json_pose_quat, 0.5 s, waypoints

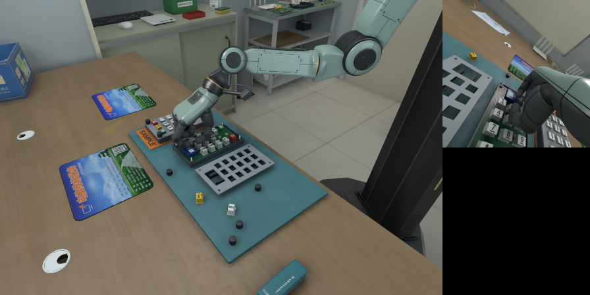R 694 73 36, 9 5 -99, 90 42 10, 5, tips 22 39 128, 24 74 131, 8 52 89, -13 48 79. Base. Camera 656 705 522, -6 -78 -62, -100 9 -2
{"arm": {"position": [0.694, 0.073, 0.036], "rotation": [0.028, 0.536, 0.842, 0.044], "gripper": 0.005, "thumb": [0.022, 0.039, 0.128], "index": [0.024, 0.074, 0.131], "middle": [0.008, 0.052, 0.089], "ring": [-0.013, 0.048, 0.079]}, "base": [0.000, 0.000, 0.000]}

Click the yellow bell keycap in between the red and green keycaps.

{"arm": {"position": [0.691, 0.098, 0.046], "rotation": [0.025, 0.568, 0.822, 0.036], "gripper": 0.006, "thumb": [0.022, 0.038, 0.129], "index": [0.023, 0.074, 0.131], "middle": [0.007, 0.052, 0.089], "ring": [-0.013, 0.049, 0.079]}, "base": [0.000, 0.000, -0.001]}
